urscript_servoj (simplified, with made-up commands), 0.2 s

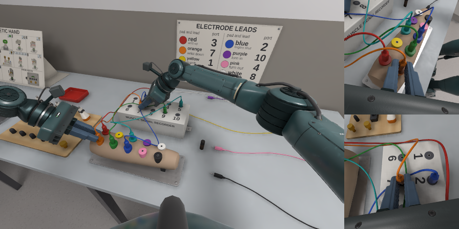R joints 80 4 -85 51 110 -55 -47, 590 117 103, 7 68 -73, 99 -10 0, 11. L joints 98 75 -112 105 139 -55 -78, 420 236 120, 4 -76 -65, -100 -7 1, 13. Torso joints 327. Base. Head 0 42. Camera 114 0 482, 74 0 -67, 0 -100 0
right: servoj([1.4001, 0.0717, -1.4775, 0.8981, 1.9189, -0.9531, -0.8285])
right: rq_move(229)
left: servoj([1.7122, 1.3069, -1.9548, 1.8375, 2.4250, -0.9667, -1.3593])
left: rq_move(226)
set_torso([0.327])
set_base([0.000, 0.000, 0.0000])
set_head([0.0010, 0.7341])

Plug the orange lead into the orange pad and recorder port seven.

right: servoj([1.4048, 0.0772, -1.4754, 0.9059, 1.9193, -0.9558, -0.8234])
right: rq_move(255)
left: servoj([1.7145, 1.3098, -1.9540, 1.8378, 2.4231, -0.9699, -1.3575])
left: rq_move(255)
set_base([0.000, 0.000, -0.0004])
